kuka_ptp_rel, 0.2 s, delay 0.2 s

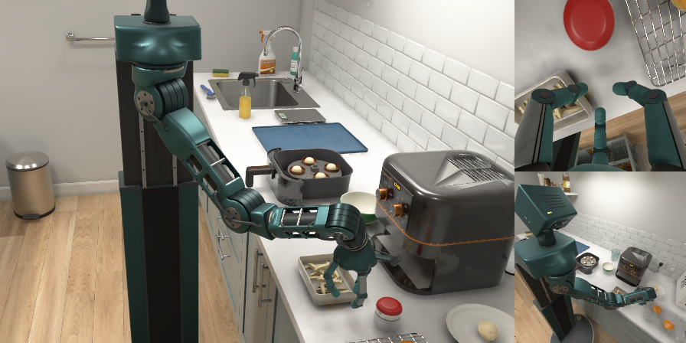R joints -41 43 69 40 -100 113, 437 398 74, 0 0 -100, 50 -87 0, 43, tips 0 -30 152, 26 15 152, -26 15 152. Torso joints 735. Base. Camera 1335 -107 878, -86 25 -44, 25 97 5

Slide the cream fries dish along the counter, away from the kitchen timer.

PTP_REL {A1 -0.06, A2 -0.30, A3 -0.85, A4 -0.14, A5 0.91, A6 -0.70}
GRIP(43.6)
